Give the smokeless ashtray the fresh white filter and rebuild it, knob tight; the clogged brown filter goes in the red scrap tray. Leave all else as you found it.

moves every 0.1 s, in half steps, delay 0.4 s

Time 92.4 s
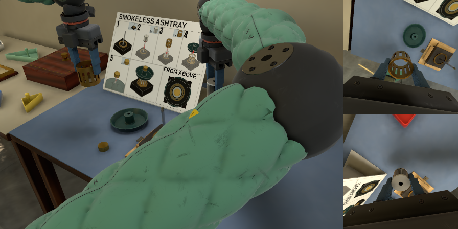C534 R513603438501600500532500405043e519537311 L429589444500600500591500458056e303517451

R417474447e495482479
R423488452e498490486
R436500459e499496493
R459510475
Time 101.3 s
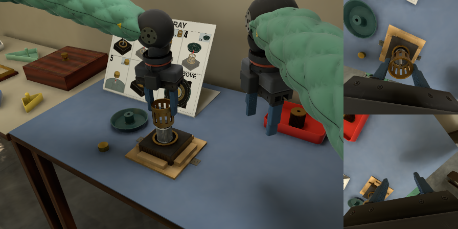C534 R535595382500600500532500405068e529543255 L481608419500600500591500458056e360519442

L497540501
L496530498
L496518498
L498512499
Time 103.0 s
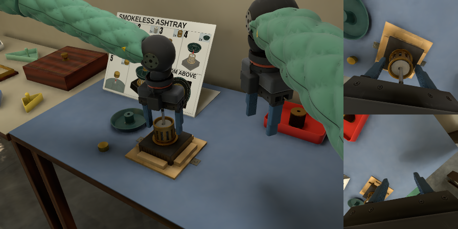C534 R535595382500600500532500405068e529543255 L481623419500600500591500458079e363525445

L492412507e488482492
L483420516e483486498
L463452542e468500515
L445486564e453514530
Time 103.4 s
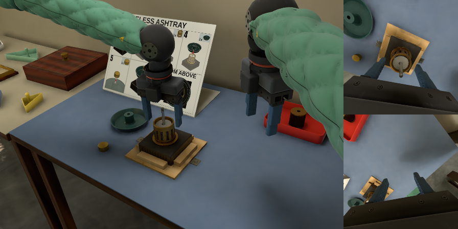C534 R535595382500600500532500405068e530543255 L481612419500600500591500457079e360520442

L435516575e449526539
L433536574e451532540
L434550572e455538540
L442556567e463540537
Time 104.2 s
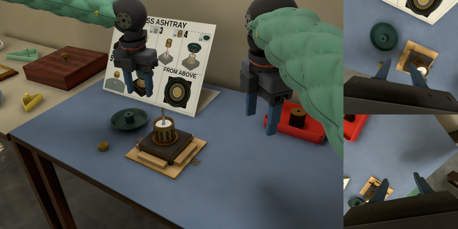C534 R535595382500600500532500405068e530543255 L461608441500600500591500458050e337523453

L479548519e504532518
L490528506e512522511
L497512501e514516507
Le513512505
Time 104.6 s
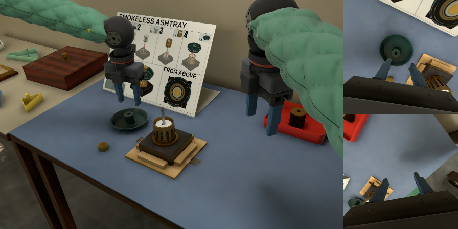C534 R535595382500600500532500405068e530543255 L451624453500600500591500457050e330531459

L497498501
hold
hold
hold
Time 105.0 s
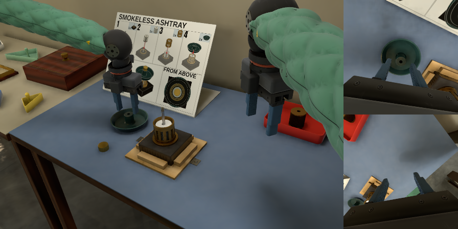C534 R535595382500600500532500405068e530543255 L450630455500600500591500458050e330532460

L498508499
L497520501
L496530500
L496532500
L498524499
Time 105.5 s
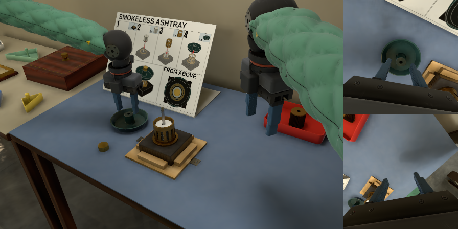C534 R535595382500600500532500405068e530543255 L450630455500600500591500458050e330533460

L498512499
L496504498
hold
hold
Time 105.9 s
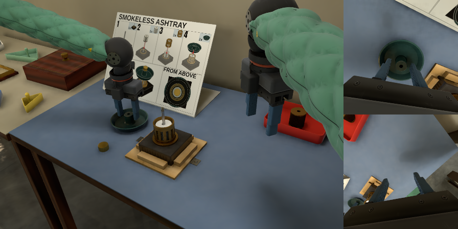C534 R535595382500600500532500405068e530543255 L450637456499600500591500458050e331536461

L497498501500500500460
L497498501500500500460
L498496499500500500460
L498496499500500500471
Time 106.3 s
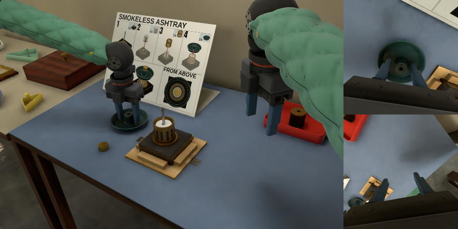C534 R535595382500600500532500405068e530543255 L450638455500600500591500458050e331536462

hold
hold
L498476499
L498454499e504488493
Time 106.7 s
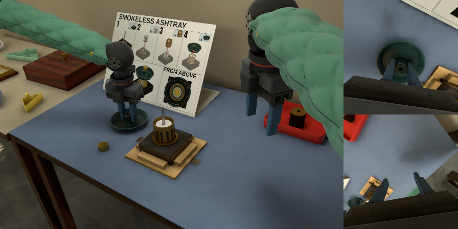C534 R535595382500600500532500405068e530543255 L450638455499600500591501458029e331536462

L503422495e502476487
L507400486e504470484
L517392475e515468479
L526398466e526468475
L536410455e539470472
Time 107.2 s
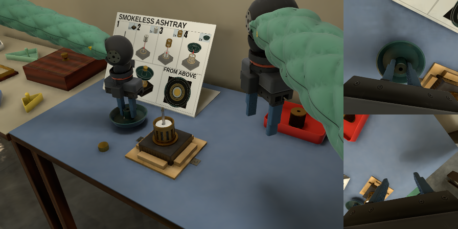C534 R535595382500600500532500405068e530543255 L450629455500600500591500458029e330532460

L543418446e550472472
L551432434e560478470
L557442428e570480468
L562462422e580488466
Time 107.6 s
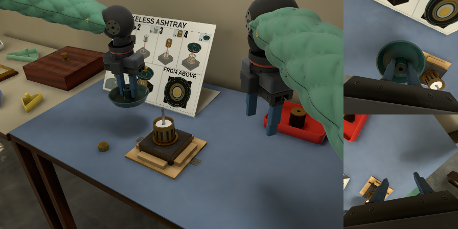C534 R535595382500600500532500405068e530543255 L456608448499600500591501458029e333523453

L562478422e582494467
L557498428e579504473
L548510441e569510479
L529520461e552518490
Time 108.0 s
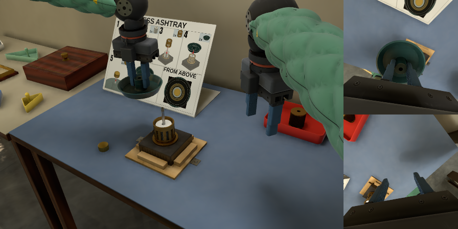C534 R535595382500600500532500405068e530543255 L469596432499600500591501458029e345516446

L510518480e532518498
L500508496e519514503
hold
L496496498
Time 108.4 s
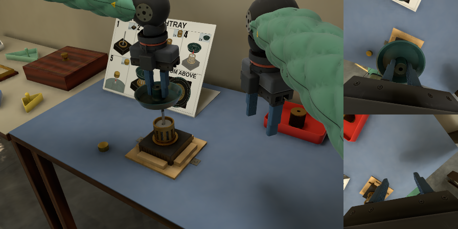C534 R535595382500600500532500405068e530543255 L480598419499600500591501458029e357516440

hold
L498496499
hold
hold
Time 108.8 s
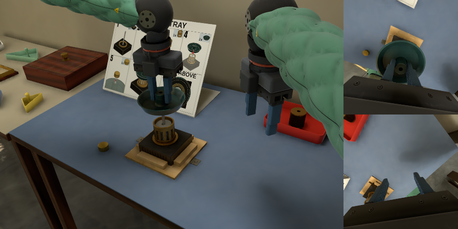C534 R534595382500600500532500405068e530543255 L480600418499600500591501458029e358516440

hold
L496504500
L496510500
L497512501
L497510501
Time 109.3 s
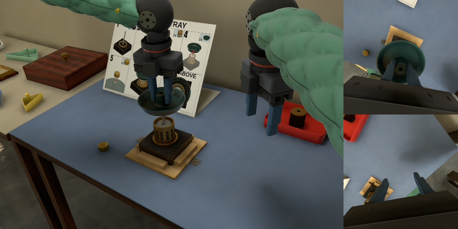C534 R535595382500600500532500405068e530543255 L481600418499600500591501458029e358516440

hold
hold
hold
L497512501
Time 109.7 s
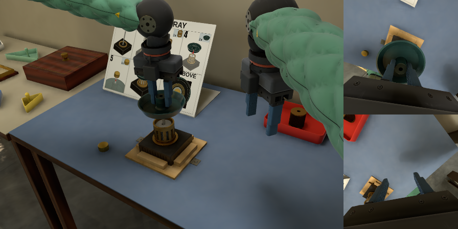C534 R535595382500600500532500405068e530543255 L481603418499600500591501458029e359517441

L497528501
L497538501
L496552500
L497558501
L497524501500500500521
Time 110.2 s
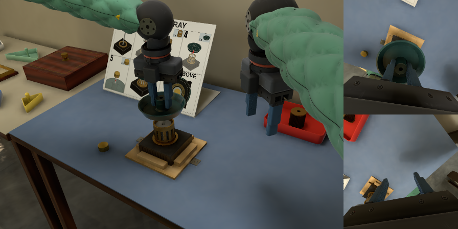C534 R535595382500600500532500405068e530543255 L481605418500600500591500458029e359518441

hold
L494498499
hold
hold
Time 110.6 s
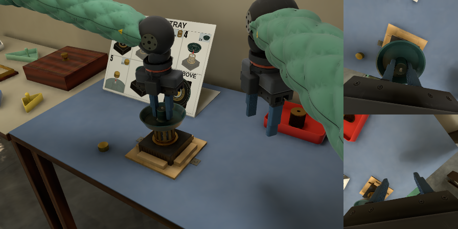C534 R535596382500600500532500405068e530543256 L481614419499600500590501457029e361521443

hold
hold
hold
L496480498
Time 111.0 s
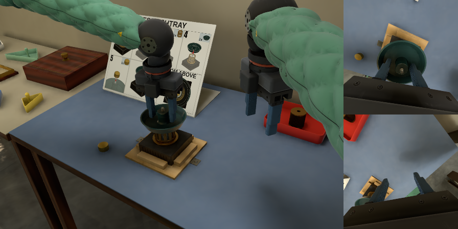C534 R534595382500600500532500405068e530543255 L480614419500600500591500458050e361521443

L496460498500500500496
L494442499e498488490
L484432501e489482490
L457444505
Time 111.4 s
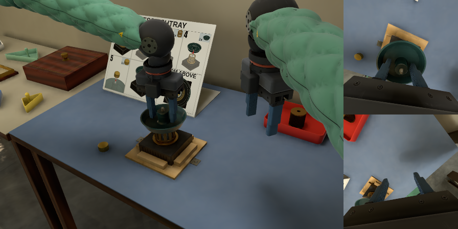C534 R535595382500600500532500405068e530543255 L480613418500600500591500458050e361521443

L428470509
L410496510
L405516510
L407532511
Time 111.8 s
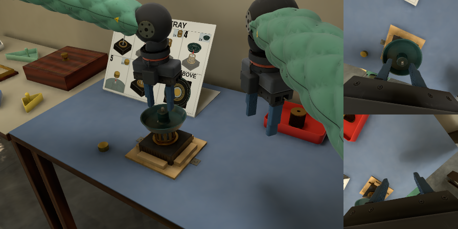C534 R535595382500600500532500405068e530543255 L478601419500600500591500458046e354515442

L412544509e443514525
L415554509
L421560505
L429570507
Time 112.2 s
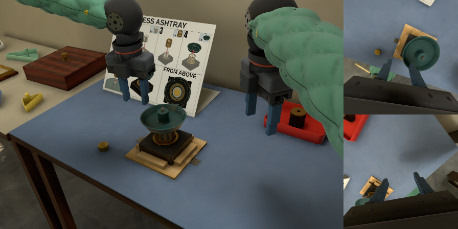C534 R534595382500600500532500405068e530543255 L459602421500600500591500458046e336515447

L444574505
L460576504e497530523
L477564502e512526517
L487546500e515522514
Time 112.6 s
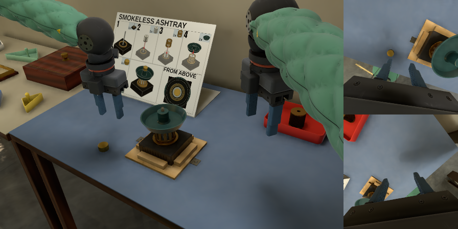C534 R535595382500600500532500405068e530543255 L442615423500600500591500458046e324518452

L493526501e515518510
L496510500
R496496500
hold
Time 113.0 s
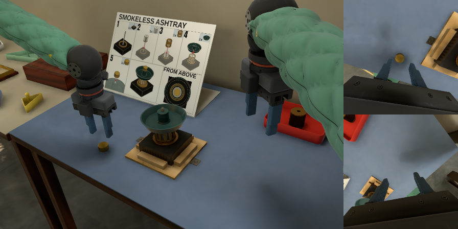C534 R535595382500600500532500405068e530543255 L434631424500600500591500458046e323523455

hold
hold
hold
L498508499
